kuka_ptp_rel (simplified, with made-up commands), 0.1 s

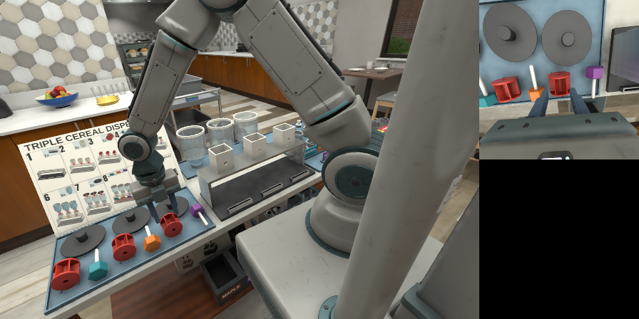R joints -33 34 20 115 -20 36 62, 359 340 84, 0 -3 -100, 8 -100 3, 42. Torso joints 527. Base. Camera -144 337 502, 78 -37 -50, -46 -88 -7

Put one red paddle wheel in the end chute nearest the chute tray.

PTP_REL {A1 0.84, A2 -0.02, A3 0.43, A4 0.32, A5 0.35, A6 -0.76, A7 -0.71}
